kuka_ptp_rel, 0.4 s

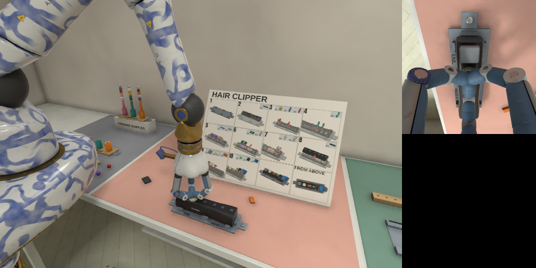R joints 46 43 -13 123 31 17 -56, 263 -313 49, 1 0 -100, 87 -49 1, 0, tips 0 -7 131, 6 1 131, -5 3 131. Torso joints 578. Base. Camera -145 -545 467, 81 40 -44, 43 -90 -2

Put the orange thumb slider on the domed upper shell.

PTP_REL {A1 -5.63, A2 1.07, A3 -7.52, A4 -7.52, A5 1.83, A6 9.31, A7 13.21}
GRIP(24.5)
SET_thumb({thumb_x 0.0, thumb_y -23.2, thumb_z 13.8})
SET_index({index_x 28.6, index_y 16.0, index_z 21.9})
SET_middle({middle_x -28.2, middle_y 15.9, middle_z 22.1})
